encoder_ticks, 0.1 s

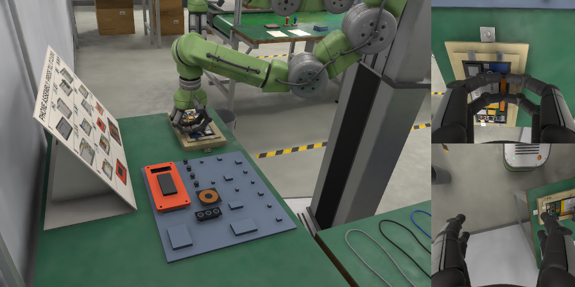R joints 6 -23 95 46 107 162 11, 472 -241 213, 0 0 -100, 0 100 0, 126, tips 18 -74 147, 18 74 147, -18 74 147, -18 -74 147. L joints -13 8 23 73 137 131 -20, 510 78 25, -2 -8 -100, 97 23 -4, 4, tips 18 10 131, 18 -10 131, -18 -6 130, -18 7 130. Torso joints 748. Camera 558 938 537, -12 -83 -54, -99 12 5
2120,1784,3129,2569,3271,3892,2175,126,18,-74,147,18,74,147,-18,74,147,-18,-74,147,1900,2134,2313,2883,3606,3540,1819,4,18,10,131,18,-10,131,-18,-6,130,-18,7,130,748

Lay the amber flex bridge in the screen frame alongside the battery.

2120,1785,3129,2568,3271,3892,2175,126,18,-74,147,18,74,147,-18,74,147,-18,-74,147,1900,2137,2312,2880,3604,3542,1821,0,18,8,129,18,-4,128,-18,-5,129,-18,6,129,748
